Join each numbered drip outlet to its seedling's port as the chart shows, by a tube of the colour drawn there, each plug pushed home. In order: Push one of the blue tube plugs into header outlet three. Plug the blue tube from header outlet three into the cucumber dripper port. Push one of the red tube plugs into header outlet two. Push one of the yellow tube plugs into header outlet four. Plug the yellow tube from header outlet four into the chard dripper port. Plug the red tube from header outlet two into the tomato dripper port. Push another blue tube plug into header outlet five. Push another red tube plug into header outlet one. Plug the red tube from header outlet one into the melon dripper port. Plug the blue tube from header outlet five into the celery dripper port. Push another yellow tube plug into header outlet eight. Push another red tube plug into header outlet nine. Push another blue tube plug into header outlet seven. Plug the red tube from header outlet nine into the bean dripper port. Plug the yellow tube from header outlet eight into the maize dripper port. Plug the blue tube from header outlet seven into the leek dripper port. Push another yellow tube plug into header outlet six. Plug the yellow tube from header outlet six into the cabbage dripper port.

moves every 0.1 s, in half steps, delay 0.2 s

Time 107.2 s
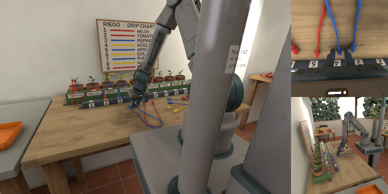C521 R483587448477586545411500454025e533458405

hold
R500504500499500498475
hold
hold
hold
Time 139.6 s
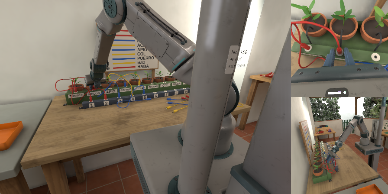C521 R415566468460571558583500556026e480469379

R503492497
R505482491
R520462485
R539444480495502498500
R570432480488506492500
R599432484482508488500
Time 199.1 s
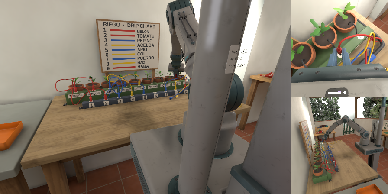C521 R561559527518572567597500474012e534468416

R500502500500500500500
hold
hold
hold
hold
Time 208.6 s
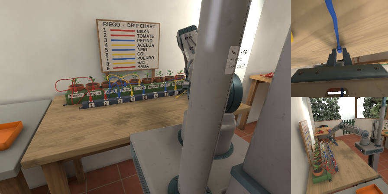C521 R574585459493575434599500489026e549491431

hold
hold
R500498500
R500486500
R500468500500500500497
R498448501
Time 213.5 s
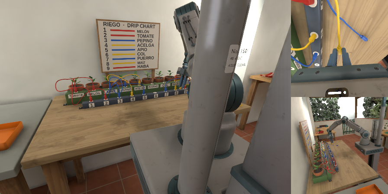C521 R566564481483598487566501425013e542467416

R578432559533478469500e497482482
R569436574534478471500
R561440585534478473500
R548448597537478474500
R533460608538478476500
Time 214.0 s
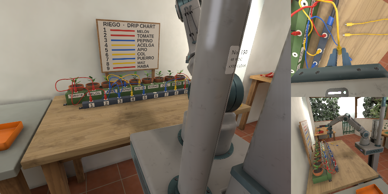C521 R584547493508599511579501439013e542463412

R508480615539478478500
R490498619539478478500
R474520616541478479500
R466540607543476483500
R473566576542476485500
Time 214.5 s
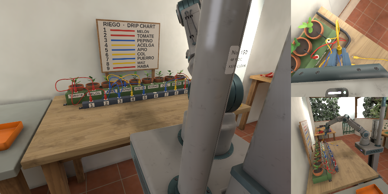C521 R590539524523584548590500457013e543469417

R485582543540478488500
R494568513533484491500
R499544498524488495500
R498520494513494499500
R498508496504498500500
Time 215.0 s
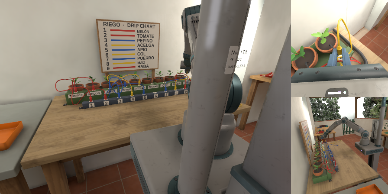C521 R586554538522563575596500473013e552473420

hold
hold
hold
R500524500
R500546500
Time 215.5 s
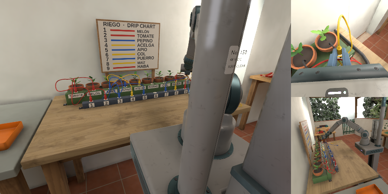C521 R586556537520558579597500475013e559473419

R501546502
R500528500
R499512498
hold
hold
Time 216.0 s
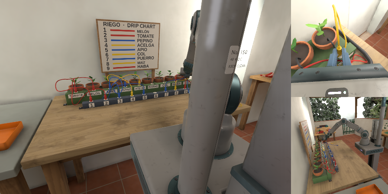C521 R586563537520558579597500475013e561477421

hold
R498512501
R498520501
R499524503
R499528503
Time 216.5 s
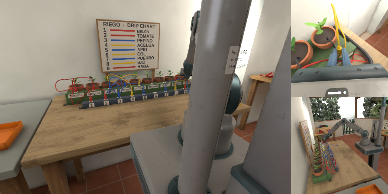C521 R586564537520557579597500475013e562477422

R499528503
hold
hold
hold
R499518498498500501500
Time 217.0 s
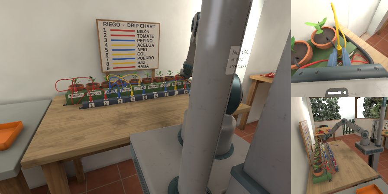C521 R586565537521556580597500475013e562478422

R498510496502500499500
R498508496506500500500
R498510496510500498500
R497514497510500498500
R497518497507498497500e522512502
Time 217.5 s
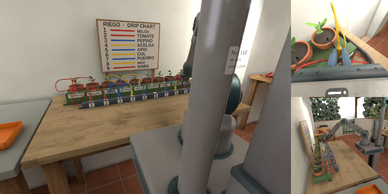C521 R586565537522550584597500475013e565478421

R497522497504498498500e520512503
hold
R497522499
R497522499
hold
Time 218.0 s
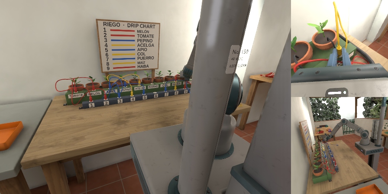C521 R586565537522544587597500475013e569480421

hold
R497506499496500502500
R498492496500500500500
R498488496
R500488494
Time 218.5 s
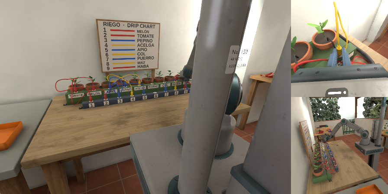C521 R586565537522544587597500475013e569479421

R503494486
R507500480
R510502477
R510502477
R506500487
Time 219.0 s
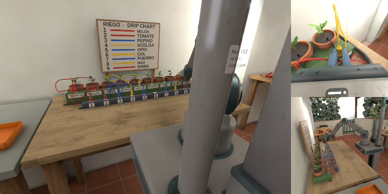C521 R587563533522544587597500475013e570476419

R500498500
R493498516
R489498526
R489498526
R492502516
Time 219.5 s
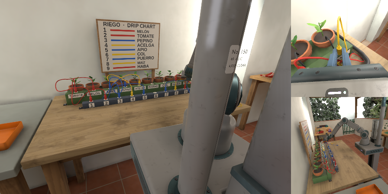C521 R587563533522544587597500475013e570476419

R497506508
R499508503
R501508502
hold
R500504500
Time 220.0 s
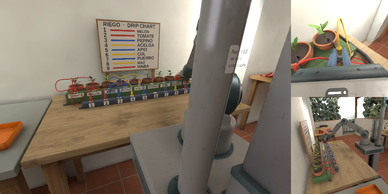C521 R586564536522543587597500475013e568479421

hold
R500506500
R500514500
R501522502
R501528502
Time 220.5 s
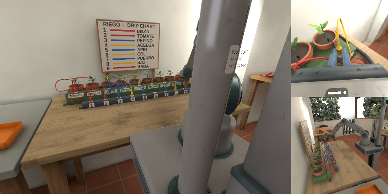C521 R586564536523543587597500475013e568479421

R501532502
R499532503
hold
hold
hold
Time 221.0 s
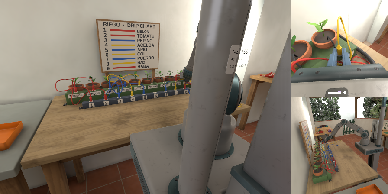C521 R586566537523541588597500475013e569481422

R500510500
R499498498
R499496498
hold
hold
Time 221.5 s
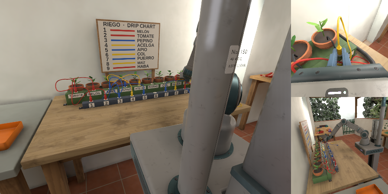C521 R586566537522543587597500475013e569480422

R500498500
hold
hold
hold
R500500500
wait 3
R500500500500500500512
hold
hold
